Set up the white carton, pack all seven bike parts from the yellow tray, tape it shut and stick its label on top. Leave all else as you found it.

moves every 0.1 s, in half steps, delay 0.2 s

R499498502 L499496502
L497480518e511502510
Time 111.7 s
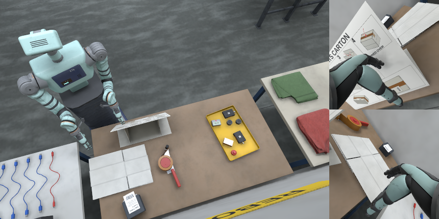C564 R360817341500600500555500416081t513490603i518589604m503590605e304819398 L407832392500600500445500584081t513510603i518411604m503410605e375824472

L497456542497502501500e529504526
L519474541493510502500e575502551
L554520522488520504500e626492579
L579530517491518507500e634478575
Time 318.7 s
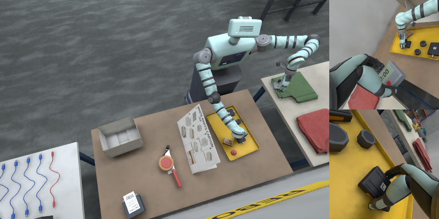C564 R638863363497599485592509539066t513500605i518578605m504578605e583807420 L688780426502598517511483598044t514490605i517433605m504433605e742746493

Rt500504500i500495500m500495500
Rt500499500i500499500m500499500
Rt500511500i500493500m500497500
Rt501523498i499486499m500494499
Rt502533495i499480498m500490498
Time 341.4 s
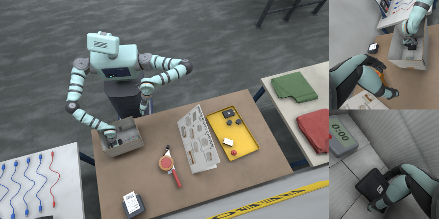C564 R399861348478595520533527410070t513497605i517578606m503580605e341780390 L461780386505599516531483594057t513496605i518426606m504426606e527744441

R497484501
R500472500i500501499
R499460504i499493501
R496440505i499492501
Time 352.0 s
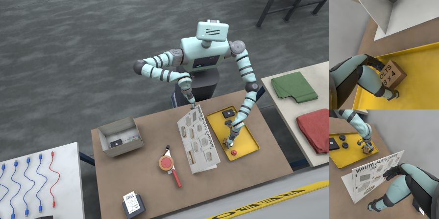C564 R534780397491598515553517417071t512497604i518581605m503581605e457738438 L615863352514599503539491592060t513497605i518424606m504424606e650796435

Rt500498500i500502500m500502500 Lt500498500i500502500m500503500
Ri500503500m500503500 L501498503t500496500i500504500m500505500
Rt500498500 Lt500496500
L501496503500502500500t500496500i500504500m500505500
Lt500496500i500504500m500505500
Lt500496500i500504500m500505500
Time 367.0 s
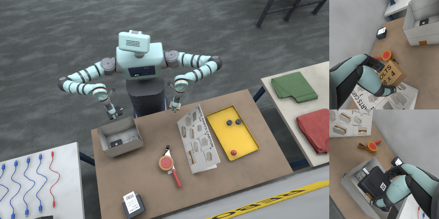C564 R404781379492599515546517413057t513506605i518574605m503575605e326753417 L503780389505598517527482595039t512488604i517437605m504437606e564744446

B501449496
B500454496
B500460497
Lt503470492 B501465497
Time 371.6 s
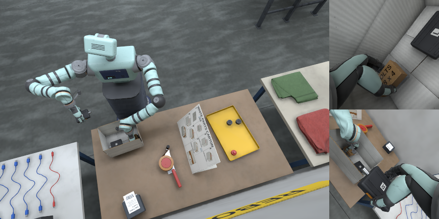C564 R359781375492599515544517412057t513506605i518574605m503575605e286753416 L432856359504595530467473590039t513488604i517437605m504437605e484778399

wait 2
Lt501484497i500510498m500506498
Lt499500500i500501500m500501500
L501498503t500501500i500499500m500499500
Lt500501500i500498500m500498500
Lt500501500i500498500m500498500
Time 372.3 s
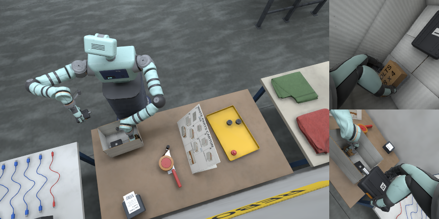C564 R359781375492599515544517412057t513506605i518574605m503575605e286753416 L432856359504595530467473590041t512490604i518436605m504436606e484778399

L501496503t500501500i500497500m500497500
Lt500505500i500494500m500494500
Lt500504500
Lt500501500i500497500m500497500
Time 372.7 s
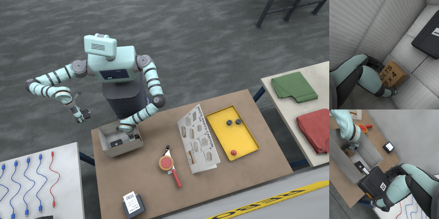C564 R359781375492599515544517412057t513506605i518574605m503575605e286753416 L432856359504595530467473590047t512492604i518433605m504433606e484778399

Lt500499500
Lt500498500
L501496503
L501490503
L501482503
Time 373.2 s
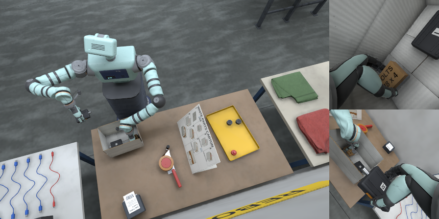C564 R359781375492599515544517412057t513506605i518574605m503575605e286753416 L432856359504595530467473590052t512493604i518429605m504429606e484778399

R494496487500508500500 L501474503
R479498460501524498500 L501466503t500499500
R485508443501534498500 L501450503
R511522440503534499500 L502430501
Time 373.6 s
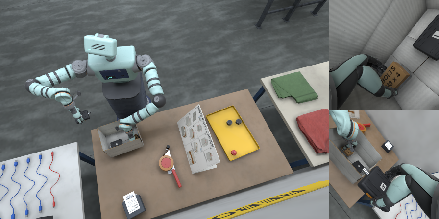C564 R357781370494599516537517409057t513506605i518574605m503575605e286753415 L432851359504595530467473590052t512493604i518429605m504429606e485774399

R545532448501524503500 L502414501
R577540460502512507500 L502400501
R597538470503500510500 L503392503
R602530472502490511500 L503388503
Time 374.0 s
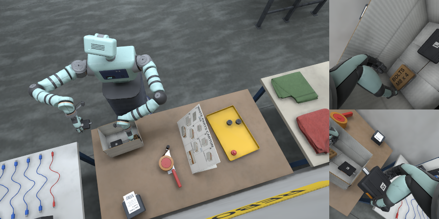C564 R365788358496598520519520404057t513506605i518574605m503575605e296756404 L432833359504595530467473590051t513492604i518429605m504429606e487763400

R605522469501484513500 L510406508502504501500
R605514464501478513500 L524442515504514500500
R592528466502478511500e601532458 L542478524507524498500
R567556476501484509500 L558508534507530498500
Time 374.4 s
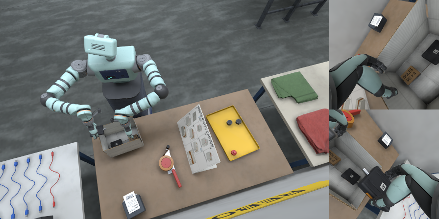C564 R387794351483596522528526407057t513506605i518574605m503575605e319758390 L434814360505595531471472592051t513492604i518429605m504429606e491751404

R539554487498490506500 L562508544506534500500
R516524497497496501500 L558484556506536502500
L548454565502532505500
L538428563499528508500m499501499
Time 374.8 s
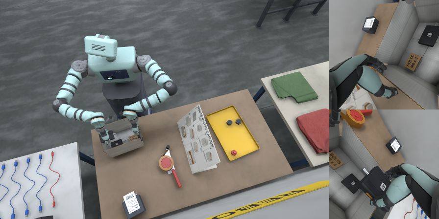C564 R397804346477595521533528410057t513506605i518574605m503575605e330765387 L448814369513594533496468595051t513492604i518429605m504428606e507753413

L530414556498524510500
L526404544494522511500
L525398531489520513500
L525396520485520518500
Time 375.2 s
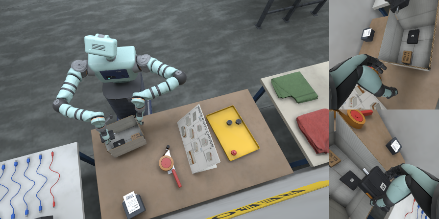C564 R397804347477595520533527410057t513506605i518574605m503575605e330765387 L456796381512596526517472595051t513492604i518429605m503429605e520746429

R499520502 L519416511486514514500
R499564504 L509460505493506506500
R497596503
R497604501
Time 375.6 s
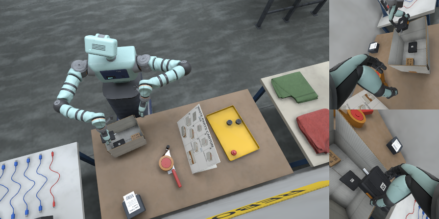C564 R397811347477595520533527410057t513506605i518574605m503575605e329769386 L460780384505599516529483594051t513492604i518429605m503429605e525743440

R497606501
R497604501
R497598503
R497592503
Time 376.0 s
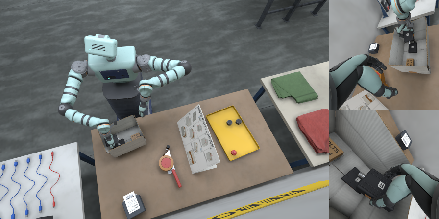C564 R397835347477595521533528410057t513505605i518574606m503574605e330783388 L460781383505599516529483594051t513492604i518429605m503429605e525743440

R497578503
R497558503
R497534501 L497496501
R497514501
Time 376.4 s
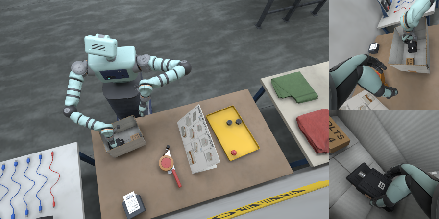C564 R397853347477595520534527410057t513505605i519574605m503574605e331794390 L460780384505599516529483594051t513492604i518429605m503429605e525743440

hold
hold
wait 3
L495498502
hold
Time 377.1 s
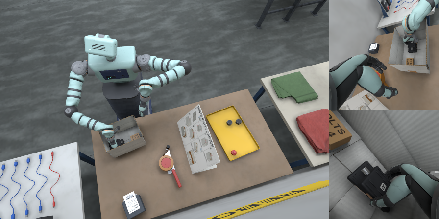C564 R397855347478595520534527410057t512505604i519574605m503574605e331795390 L459780384505599516529483594051t513492604i518429605m503429605e525743440

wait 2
R497500501t501517499i499490500m500494500
Rt500499500i500499500m500499500
Ri500501500m500501500
Rt500499500i500502500m500502500
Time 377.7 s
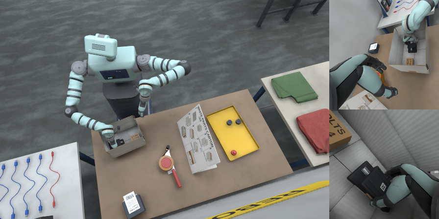C564 R397855347478595520534527410057t512504604i519574605m503574605e331795390 L459780384505599516529483594051t513492604i518429605m503429605e525743440

Rt500499500i500503500m500503500
R499498502t500499500i500504500m500503500
Rt500494500i500509500m500506500
Ri499511500m500504500
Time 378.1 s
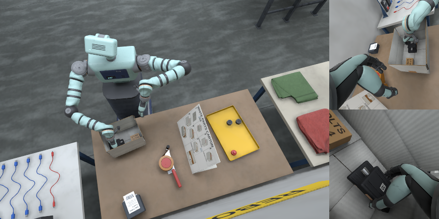C564 R397855347478595520534527410063t512501604i519575605m503577605e332795390 L459780384505599516529483594051t513492604i518429605m503429605e525743440

Rt501497500i499507499
Rt501501500i499499500
Ri500496500
hold
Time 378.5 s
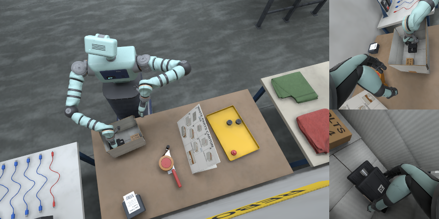C564 R397856347477595520533527410074t513496604i518584605m503581605e332795390 L459781383505598517529483594051t513492604i518429605m503429605e525743440

R499490504
R497482501
R497472501
R499464502
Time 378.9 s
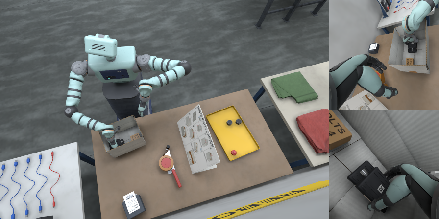C564 R397855347477595520534527410071t513497604i518581606m503581605e331794390 L459780384505599516529483594051t513492604i518429605m503429605e525743440

R499450502
R497430501
R497412503
R499398502
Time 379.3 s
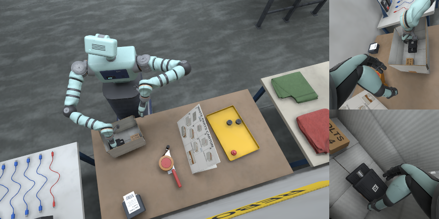C564 R397845347477595520533527410071t513498604i518581606m503581605e330788389 L459781384505599516529483594051t513492604i518429605m503429605e525743440

R499392502
R499390502
R490394509
R471402521501498496500
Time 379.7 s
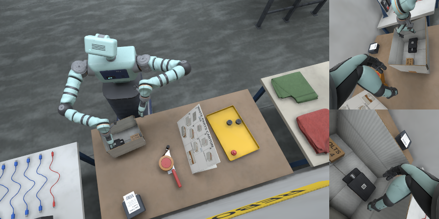C564 R397823347478595520534527410071t513498604i518581606m503581605e329775387 L459780384505599516529483594051t513492604i518429605m503429605e525743440

R452416538500496494500
R434432550498496493500 L497496503500500500500
R423438557499496491500
R423442559499496491500e412478546
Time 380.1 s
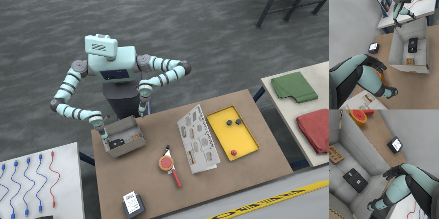C564 R390803353480596519536525410071t513498604i518581605m503581605e317764390 L459781384505599517529483594051t513492604i518429605m503429605e525743440

R425442559499496491500e418478553
R423442557499496491500e419476562
R423442557499496491500
R425444558501496492500
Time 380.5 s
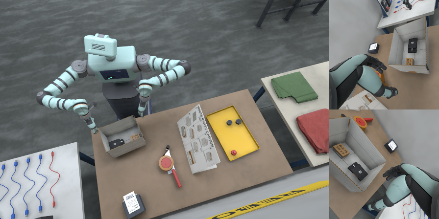C564 R373790365487598516541520411071t513498604i518581606m503581605e297758403 L459780384505598517529483594051t513492604i518429605m503429605e525743440

R443454545500496494500
R473478522
hold
hold
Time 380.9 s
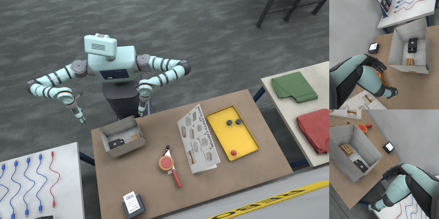C564 R359780375492599514545516412071t513498604i518581605m503581605e286753416 L459780384505599517529483594051t513492604i518429605m503429605e525743440

hold
hold
hold
L500496506
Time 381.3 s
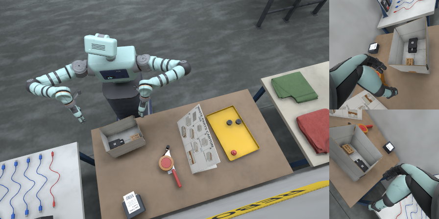C564 R359780375492599515544517412071t513498604i518581606m503581605e286753416 L459781383505598517529483594051t513492604i518429605m503429605e525743440

L500496504
hold
hold
hold
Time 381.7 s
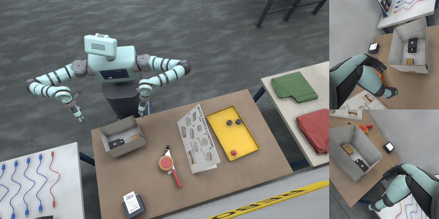C564 R359780375492599515544517412071t513498604i518581605m503581605e286753416 L459780384505598517529483594051t513492604i518429605m503429605e525743440

hold
B500503500
B500509501
B500516503
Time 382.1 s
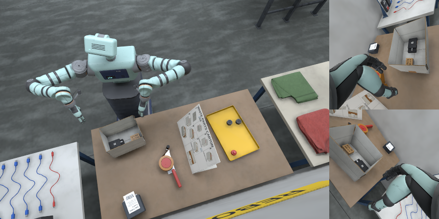C564 R359781375492599515545517412071t513498604i518581606m503581605e286753416 L459780384505598517529483594051t513492604i518429605m503429605e525743440

B500522504
B500528504
B499534505
B499539506
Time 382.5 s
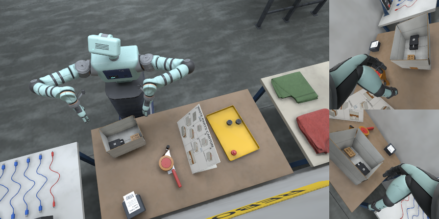C564 R370780375492599515545517413071t513498604i518581606m503581605e296753415 L470780385505598517528483594051t513492604i518429605m503429605e535743443

B500544506
B500549507
B499553508
B499557509
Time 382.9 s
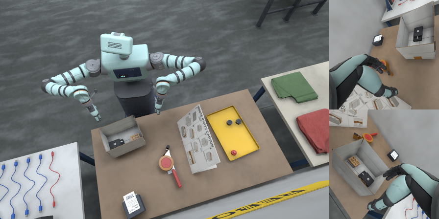C564 R391781377492599515547517413071t513498604i518581606m503581605e317753415 L490780389505598517526483595051t513492604i518429605m503429605e555743447

B499561509
R502496505 B499565510
B499567510
B499568510
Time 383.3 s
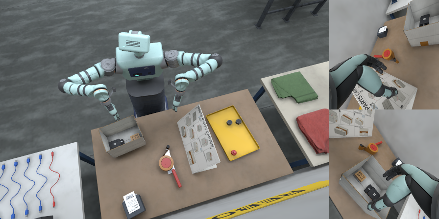C564 R421781380491599515550517415071t513498604i518581606m503581605e346753416 L520780394504598517523483596051t513492604i518429605m503429605e583743454

B498570511
B498571511
B499571511
B499571510
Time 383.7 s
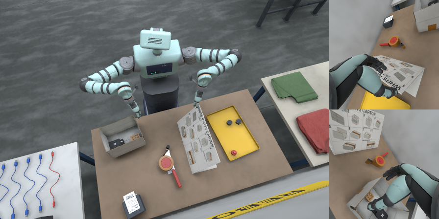C564 R456781384491598514552517417071t513498604i518581606m503581605e379753417 L555780402503598517520483596051t513492604i518429605m503429605e615743464

B499570510
B499568510
B499567510
B499564510
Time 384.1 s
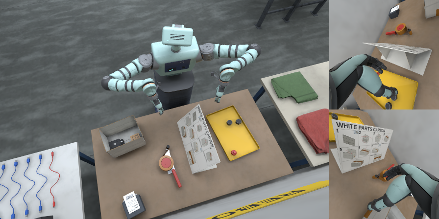C564 R491780389490598514555517418071t513498604i518581606m503581605e412753420 L589780410503598517517483597051t513492604i518429605m503429605e647743474

B499561510
B499558509
B499554508
B499549507
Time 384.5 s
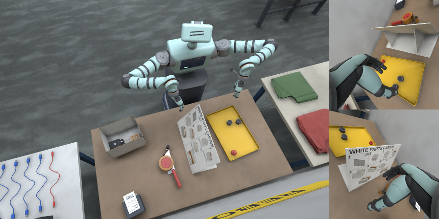C564 R521780395489598514557517420071t513498604i518581606m503581605e442753423 L619780419502599517514483597051t513492604i518429605m503429605e675743484

B499544507
B500539506
B500533505
B500528504
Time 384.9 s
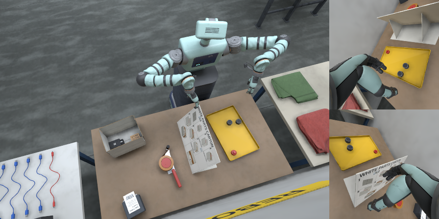C564 R543780399489598513559517421071t513498604i518581606m503581605e463753426 L640780425502599517512483598051t513492604i518429605m503429605e695743492

B500522503
L495496502 B500515502
B499509501
hold
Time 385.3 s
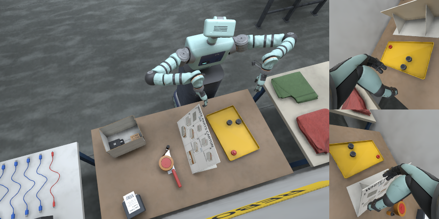C564 R555780402489598513560517422071t513498604i518581606m503581605e474753428 L651780429501599517511483598051t513492604i518429605m503429605e704743496

hold
hold
hold
hold
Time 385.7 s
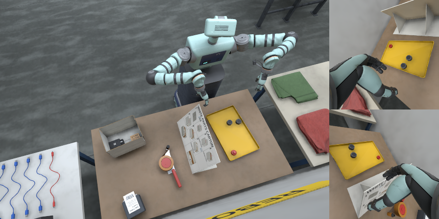C564 R554780402489599513560517422071t513498604i518581606m503581605e475753428 L651780429502598517511483598051t513492604i518429605m503429605e705743497

hold
hold
hold
hold
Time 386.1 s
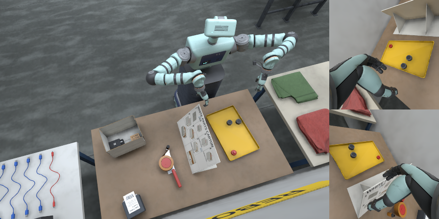C564 R555780402489599513560517422071t513498604i518581606m503581605e475753428 L651780429502598517511483598051t513492604i518429605m503429605e705743497

hold
L480530478499502497500t500503500i500497500m500496500
L462562454495506496500t500505500i500496500m500495500
L454572447493508495500t500504500i500496500
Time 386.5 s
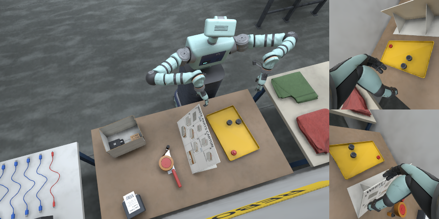C564 R555780402489599513560517422071t513498604i518581606m503581605e475753428 L649783427503599517511483598052t513493605i518428605m503428605e705744493

L452572446495506496500
L452572446495506496500
L453572448493508495500
L453572448491508495500
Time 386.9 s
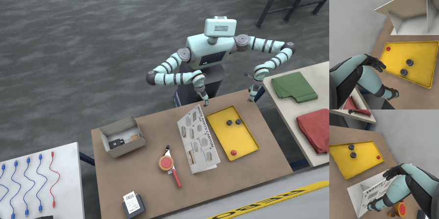C564 R555781402489598513560517422071t513498604i518581605m503581605e475753428 L639800414507599514516485598059t512496605i518425605m503424605e700752476

L453572448493506495500
L454572447493506495500
L456574447492508497500
L460578453492506497500
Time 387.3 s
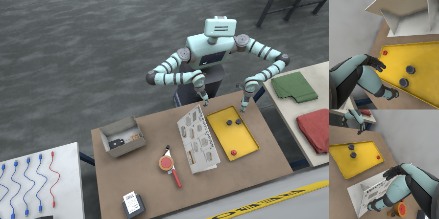C564 R554780402489599513560517422071t513498604i518581605m503581605e475753428 L630816402512599510520488597060t512496605i518424605m503424605e691763462

L466582464495504496500
L481586482496504499500
L495580496
L499548502
